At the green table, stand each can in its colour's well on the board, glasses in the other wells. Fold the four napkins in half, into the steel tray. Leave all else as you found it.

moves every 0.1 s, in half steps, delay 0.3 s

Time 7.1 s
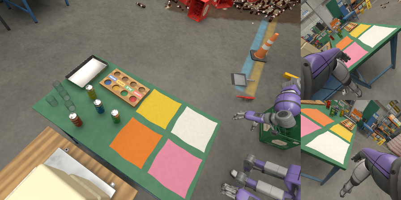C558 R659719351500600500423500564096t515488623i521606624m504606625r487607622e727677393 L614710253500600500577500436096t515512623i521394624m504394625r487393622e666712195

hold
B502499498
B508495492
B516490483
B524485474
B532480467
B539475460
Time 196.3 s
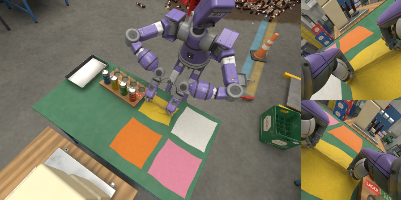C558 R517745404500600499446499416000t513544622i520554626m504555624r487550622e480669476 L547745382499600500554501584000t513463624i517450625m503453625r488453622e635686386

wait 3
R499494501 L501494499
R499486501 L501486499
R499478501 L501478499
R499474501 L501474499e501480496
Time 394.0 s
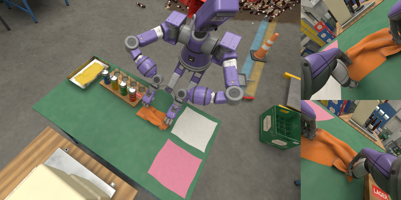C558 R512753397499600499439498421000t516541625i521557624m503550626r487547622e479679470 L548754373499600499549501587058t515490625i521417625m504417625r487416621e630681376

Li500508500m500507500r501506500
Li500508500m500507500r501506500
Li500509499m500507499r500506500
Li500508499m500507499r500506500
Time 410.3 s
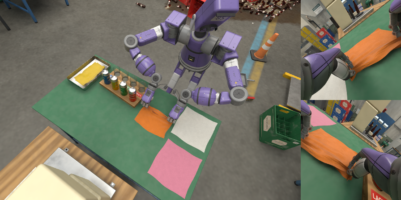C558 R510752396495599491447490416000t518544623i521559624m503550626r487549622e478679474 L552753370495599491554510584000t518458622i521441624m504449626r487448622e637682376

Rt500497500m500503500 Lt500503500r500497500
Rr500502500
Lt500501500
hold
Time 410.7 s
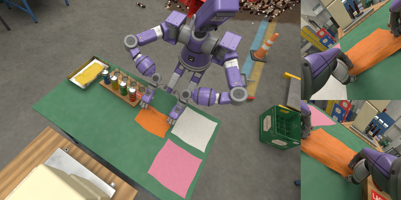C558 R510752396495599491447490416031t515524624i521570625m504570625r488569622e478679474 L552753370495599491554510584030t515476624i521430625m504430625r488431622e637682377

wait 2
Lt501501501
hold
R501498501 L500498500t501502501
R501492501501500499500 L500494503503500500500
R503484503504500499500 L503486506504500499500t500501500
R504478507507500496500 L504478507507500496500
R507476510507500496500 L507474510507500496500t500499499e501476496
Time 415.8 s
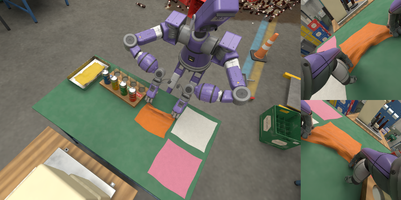C558 R521753411503600504446505416031t515524624i521570625m504570625r488570622e477679476 L562753385503600504554495584031t515476624i521430625m504430625r487430622e641681377

R516502524 L517504525
R511500517 L513504521m500503500
R509500511 L509504514
L506504508
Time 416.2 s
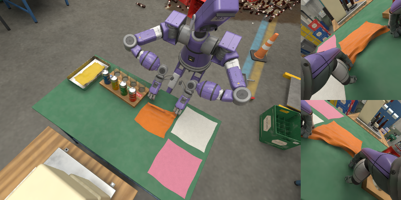C558 R525753419503600504446505416032t515524624i521570625m504570625r488570622e476681478 L566753393503600504554495584032t515476624i521430625m504428625r487430622e644684377

R501502501 Lm501504499
Lm501505499
hold
hold
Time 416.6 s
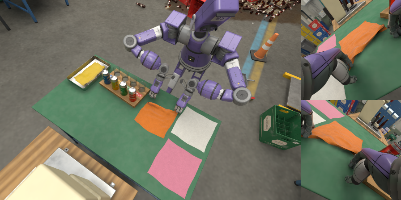C558 R527753422503600504446505416032t515524624i521570625m504570625r488570622e477682478 L568753396503600504554496584032t515476624i521430625m504428626r487430622e644685378

hold
hold
Ri500499501 Li500500501
hold
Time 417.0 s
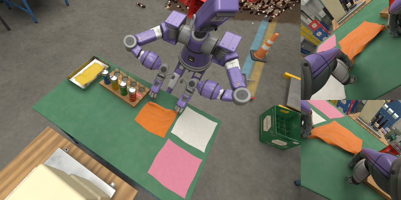C558 R527753422503600504446505416032t515524624i521570625m504570625r488570622e477682478 L569753396503600504554495584031t515476624i521430625m504430625r487430622e644685378

R499494499
R497486497 Lm499500500
R493476490 Lm499498501
R486470477503498500500
R479474468i500501499 Lm500498500
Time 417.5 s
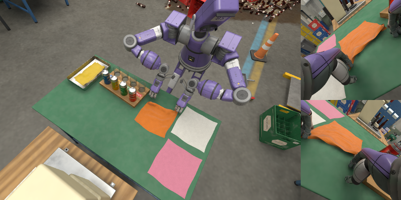C558 R527752421503600504446505416031t515524624i521569626m504570625r488570622e476682478 L569753396503600504554495584030t515476624i521430626m505433625r487430622e644685378

R472486461500500500500
R469494458 Li501500499
R469498458
R474498463
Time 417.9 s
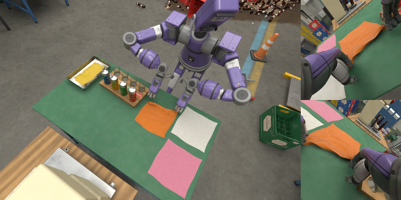C558 R524747416503600505447506415031t515524624i521569625m504570625r488570622e476678478 L569753396503600504554495584031t515476624i521430626m504431625r487430622e644685378

R482498473
R490500484
R496500493 Li499500501
Lm500500501
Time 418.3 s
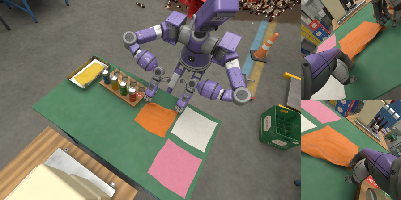C558 R517746408503600505447506415032t515524624i521570625m504570625r488570622e476676477 L569754396503600504554495584031t515476624i522430625m504430625r487430622e644685378

hold
hold
R503504503 Li500499500m500499501
R504508504
R507514507
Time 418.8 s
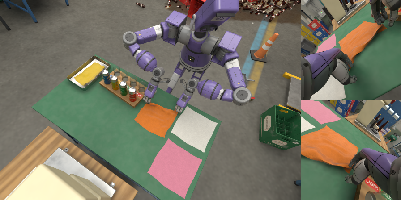C558 R517746407503600505447505415032t515524624i521570625m504570625r488570622e476676477 L569753396503600504554495584031t515476624i521430626m504430625r487430622e644685378

R510516510
R510516510
R509516508
R503516500
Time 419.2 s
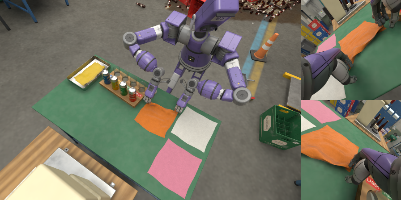C558 R517748407503600504447505415032t515524624i521570625m504570625r488570622e476677477 L569753396503600504554495584031t515476624i521430625m504430625r487430622e644685378

R497512492 Lm501499500
R493506487
R493504487
R493502490 Lm500499501
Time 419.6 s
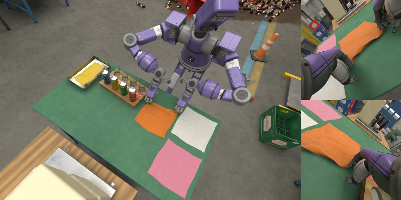C558 R519751409503600504447505415032t515524624i521570625m504570625r488570622e477679476 L569753396503600504554495584031t515476624i521430625m504430625r487430622e644685378

R496500493e501490493
R497500494e501490493
Re501500499
hold
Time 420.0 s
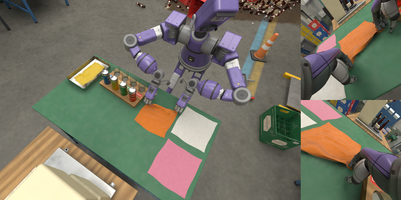C558 R518753407503600505447505415032t515524624i521570625m504570625r488570622e477680476 L569753396503600504554495584031t515476624i521430625m505430625r487430622e644685378

hold
hold
R500502500
Lm499498500
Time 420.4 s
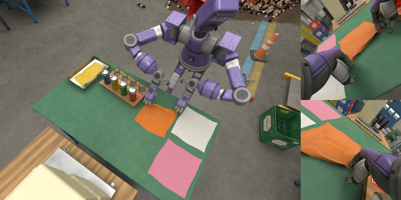C558 R517752406503600504447505415032t515524624i521570625m504570625r488570622e477679475 L569753396503600504554495584031t515476624i521430625m504430625r487430622e644685378

R500502500
R500504500
Lm500499501
R500504500 Li500501500m500499501
R501504504
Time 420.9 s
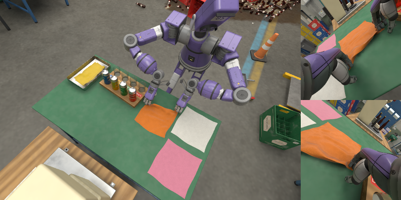C558 R517753406503600504447505415032t515524624i521570625m504570625r488570622e477679475 L569753396503600504554495584032t515476624i521430625m504430625r487430622e644685378

R503502508i500500501
R507502516
R510502521
R513504527i500496499
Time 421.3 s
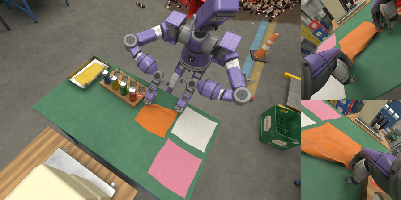C558 R517753406503600504447505415032t515524624i521571625m504570625r488570622e477679475 L569753396503600504554495584031t515476624i521430625m504430625r487430622e644685378

R513504530i500495499
R513502532i500495499
R513500532
R514500528
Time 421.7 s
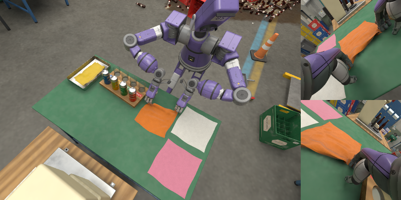C558 R520753411503600504447505415032t515524624i521571626m504570625r488570622e477680477 L569753396503600504554495584031t515476624i521430625m504430625r487430622e644685378

R511502525i500501500
R509502520i500502500
R507502516
R506502511
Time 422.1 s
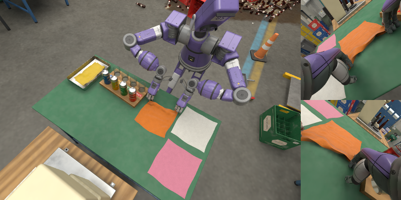C558 R523753417503600504447505415031t515524624i521568625m504570625r488570622e476681479 L569753396503600504554495584031t515476624i521430625m504430625r487430622e644685378

R504504507
hold
hold
Lm501499501
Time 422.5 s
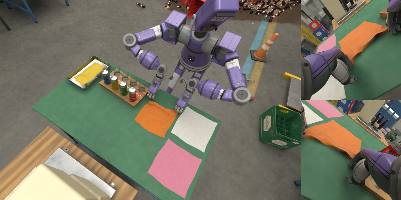C558 R524753420503600504447505415032t515524624i521571625m504570625r488570622e476682480 L569753396503600504554495584031t515476624i521430625m504430625r487430622e644685378

Ri500498500
R500502500t500503500i500497500m500498500r500497500 L499500499t500498501i500503500m500502501r500503500
R500490497t500505500i500492500m500495500r500495500 L496488496t499493500i500505500m500505500r500505500
R499476490500500500500i500490500r500495500 L490474490500498500500t499496500i500505500m500506500r500505500
R491462472499500501500t500504500i500495500m500495500r500495500 L480462475499498501500t500495500i500505500m500506499r500506500
R483462455t500504500i500496500m500495500r500495500 L469462461t500496500i500504500m500505500
R476476442499500501500t500504500 L459476448499500501500i500503500e482476493
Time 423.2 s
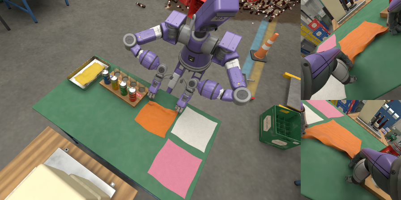C558 R524753420503600504447505415028t515526624i521568625m504568625r488568622e476681480 L568753396503600504554495584027t515474625i521433625m504432626r487432622e644684378

R471490438t500502500m499500500r500498500 L455490444t500497499i500503499m500501499e476482493
R469496438499500501500t501508497i500494498m500498499 L455498441499500501500t501491497i500506498m500503498e476490496
R469498438t500502500i500499500m500499500 L455498441t500499500i500501500m499500500e476494496
R469498438t500507498i500496499m500497499 L457498441499500501500i500498501m500500501e475494497
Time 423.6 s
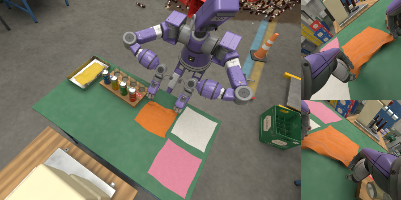C558 R521746412502600504447504415016t515531624i521561625m504562625r488562622e476677478 L562746388502600503553496585016t515469624i521438625m504438626r487438622e642679377

R471498438497500500500t501510497i500495498m500497499 L456498442i500497501m500499501e472496497
R469496435496500501500t499497501i500503501m500500501 L455496441497500503500t500502501e467498499
R469500438 L455500441e467500499
R471498438m500502501 L457498441e463500500
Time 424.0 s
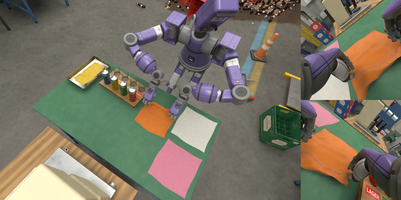C558 R514745398502600504447504415009t516535623i521558625m504561625r488561622e478676472 L552745375502600503553496585011t515466624i521440625m504439625r487438622e636678376

R470498439499500501500 L459498442497500500500e462500502
R474498446 L462498451e465500502
R479500456 L467498459499500501500e470500502
R484500468497500500500 L477498469e479500501
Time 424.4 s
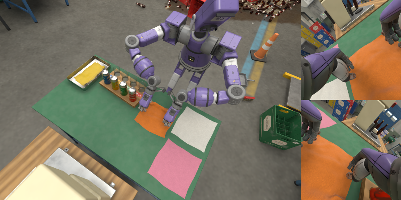C558 R507745384501600502447502415012t515534624i521561626m504561626r488561622e481675466 L542745362501600502553498585013t515468625i521439625m504439625r487438622e629677375

R487498476 L483498477
R494500489 L491502489499500501500
R499500496
hold
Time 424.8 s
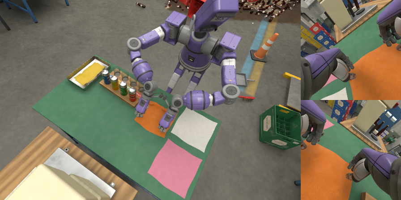C558 R502744374501600501447501415014t514533624i521561626m504561625r488561622e484675461 L535744353501600501553498585013t515468625i521439625m504439625r487438622e622677376

hold
B499500500
B490500500
B475500500
B461500500
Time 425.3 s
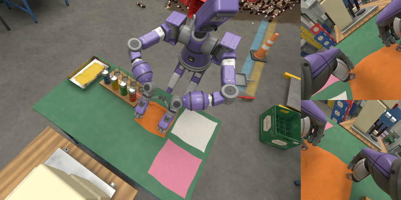C558 R502744372501600501447501415014t514533624i521561626m504561625r488561622e485676460 L534744351500600501553499585013t515468625i521439625m504439625r487438622e621677376

R506492508499500501500 B455501500
B457501500
B469500500
B486500500
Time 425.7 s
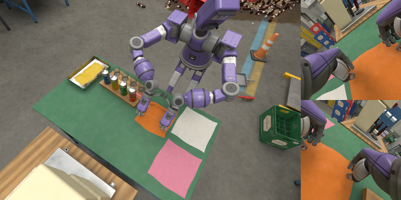C558 R506745380501600501447501415014t514533624i521561626m504561625r488561622e489676468 L539745359500600501553499585013t515468625i521439625m504439625r487438622e626677384

hold
hold
R499502499
hold
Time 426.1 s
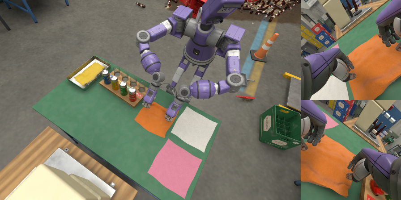C558 R514744393500600500447500415014t514533624i521561626m504561625r488561622e497675480 L547744372500600500553500585013t515468625i521439625m504439625r487438622e633677396

hold
hold
hold
R500506500 L500506500
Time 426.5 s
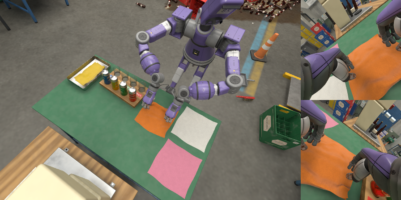C558 R514744392500600501447501415014t514533624i521561626m504561625r488561622e497675479 L546744371500600501553499585013t515468625i521439625m504439625r487438622e633677395

R500512500 L503512500
R500520497 L503520500
R501526496 L504526499
R501528499 L504528499
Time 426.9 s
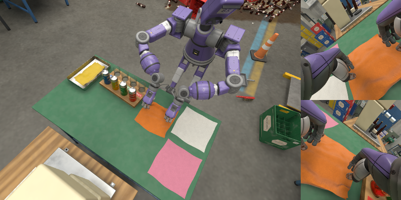C558 R513745392500600501447501415014t514533624i521561626m504561625r488561622e497676479 L546745371500600501553499585013t515468625i521439625m504439625r487438622e633678395

R500526497 L504526499
R500520497 L503520500
R501514499 L501514501
L500506500
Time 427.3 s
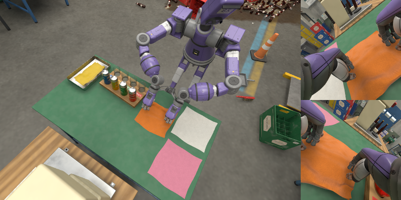C558 R514750391500600501447501415014t514533624i521561626m504561625r488561622e498679478 L547750370500600501553499585013t515468625i521439625m504439625r487438622e633680396

R499502501
hold
hold
L500500500
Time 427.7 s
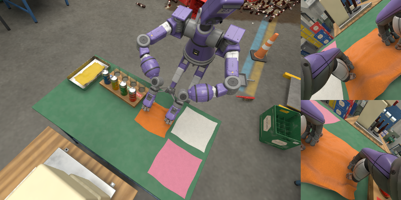C558 R514753391500600501447501415014t514533624i521561626m504561625r488561622e498680478 L547753371500600501553499585013t515468625i521439625m504439625r487438622e633682396

R500502500 L500502500
hold
R500502500 L500504500
R500504500
Ri500500499 L500502500
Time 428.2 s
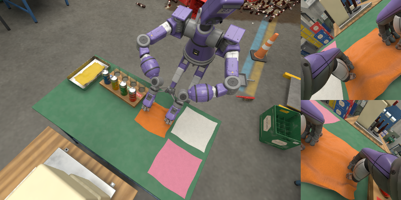C558 R514753391500600501447501415014t514533624i521561626m504561625r488561622e498680478 L547753371500600501553499585013t515468625i521439625m504439625r487438622e633682396

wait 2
R500502500t501500500
hold
L501502501
R503502506 L504502507
R509502514 L507502513
R516502524 L514504523i500501500
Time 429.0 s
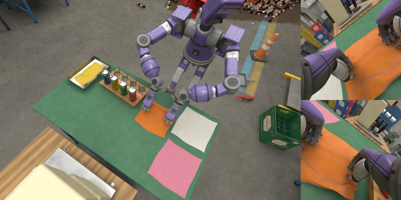C558 R514753391500600501447501415014t515533624i521561625m504561625r488561622e498681478 L547754371500600501553499585013t515467625i521439625m504439625r487438622e633683396

R521502532i500500501m500499500 L520504531
R526502540 L526504540501500499500i500503500
R527502544m500498500 L528504545i500504499
R530504547 L531504548i500505499
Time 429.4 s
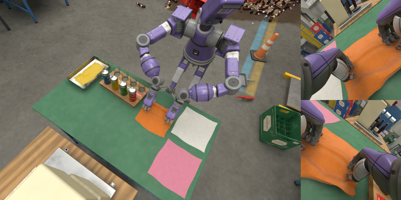C558 R515753394500600500447501415014t515533624i521561625m504562625r488561622e497681479 L549754373500600500553500585014t515467625i521437626m504439625r487438622e635683396

R530504549i500497499 L530504549
R533504552 L531504551i500505499
R533502552 L531504551
R531502551t499498501 L533504549
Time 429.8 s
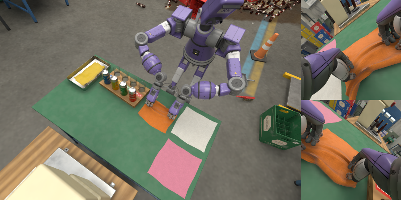C558 R521753402500600500447500415014t515533624i521563626m504561626r488561622e495681484 L554754382500600500553500585014t515467625i521437626m504439625r487438622e641684396

R530502549t499497501m500499499 L533504549
R531502548 L533504549
R531502551i500501500 L531504551i499502499
R530502547t500496501 L530504547
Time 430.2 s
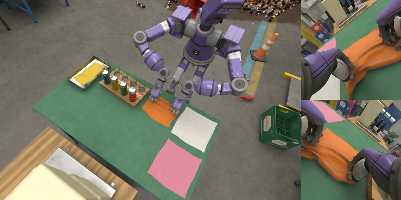C558 R527753413500600500447500415012t515534624i521561625m504561626r488561622e492682488 L561754392500600500553500585013t515467625i521440626m504439625r487438622e646685396

R528502542 L527504544
R523504537t500495501m500501500 L524504538i500500499
R519502532 L521504532i500498500
R516502527 L518504527
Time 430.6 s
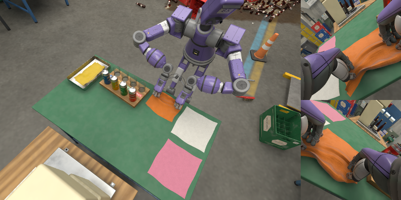C558 R534753423500600500447500415011t515534624i521561625m504560625r488561622e491683491 L567754402500600500553500585012t515466624i521441625m504439625r487438622e650687397

R511504517 L514504520
R506504508 Lm500503500
Rt500494501 L503504506i501499501
hold
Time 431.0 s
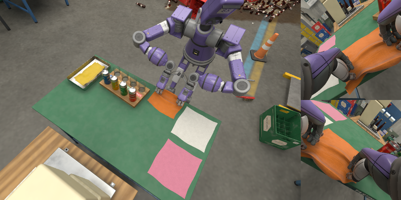C558 R538753430500600500447500415013t515534624i521561625m504561625r488561622e491685493 L571754409500600500553500585013t515467624i520440625m504437626r487438622e652689398

Lm500503499
R503502503t499493501 Lm500504499
R506502506501500499500 L504504507
R506502508t499493501 L507504510503500497500m500503499
R509502514504500499500t500497500m500501500r500498500 L511504517504500496500i499502499m500499500
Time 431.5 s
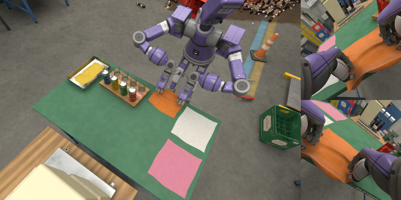C558 R539753431500600501447501415012t515534624i521561625m504561625r488561622e491685493 L572753410500600500553500585014t515467625i521438626m504437626r487438622e652689398

R513502521506500497500t501505499i500497499m500499500r500495500 L514504523507500496500i499504499m500498500
R516502524t501513497i500493498m500497499 L517504525i499506499
R514502523t502519494i499489496m500495498 L516504524i500506499
R511500517t502516494 L513502521
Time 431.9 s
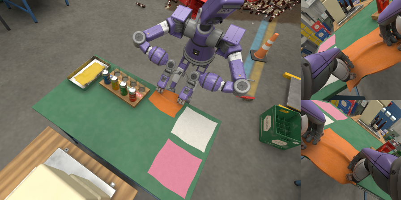C558 R540753433501600502446502416018t515529624i521562625m504562625r488561622e491685493 L573753411501600501553498585014t515467625i521435626m504441625r487438622e652690398

R507500510t501508497i500496499 L510502516i500505498
R504500504t500504499i500497500m500499500
R501500501t500502500i500498500 Li500501500
Rt500500501i500499500r500499500 Li500498501
